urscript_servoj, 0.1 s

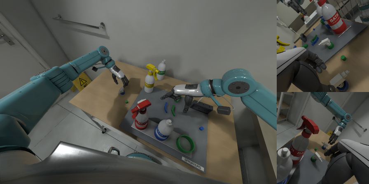R joints 54 49 -49 124 83 -66 -4, 381 -101 1022, -10 16 -98, 38 92 11, 70, tips 15 -12 123, 15 104 124, 6 43 74. L joints 72 31 -66 51 104 -85 -90, 542 225 922, 0 0 -100, 23 97 0, 45, tips 15 -17 124, 21 -76 125, 4 -77 125. Torso joints 347. Base. Camera 128 15 1397, 61 12 -78, 20 -98 0
servoj([0.9355, 0.8624, -0.8632, 2.1617, 1.4528, -1.1575, -0.0670]) # right
rq_move(68) # right
set_thumb([0.015, -0.012, 0.123]) # right
set_index([0.015, 0.104, 0.124]) # right
set_middle([0.006, 0.043, 0.074]) # right
servoj([1.2503, 0.5460, -1.1442, 0.8879, 1.8232, -1.4835, -1.5706]) # left
rq_move(136) # left
set_thumb([0.015, -0.017, 0.124]) # left
set_index([0.021, -0.076, 0.125]) # left
set_middle([0.004, -0.077, 0.125]) # left
set_torso([0.347])
set_base([0.000, 0.000, 0.0000])

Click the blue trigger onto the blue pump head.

servoj([0.8959, 0.8714, -0.8538, 2.1335, 1.3638, -1.0984, 0.0621]) # right
rq_move(67) # right
set_index([0.015, 0.106, 0.124]) # right
set_middle([0.006, 0.044, 0.073]) # right
servoj([1.2493, 0.5471, -1.1438, 0.8901, 1.8229, -1.4823, -1.5695]) # left
rq_move(135) # left
set_thumb([0.016, -0.017, 0.124]) # left
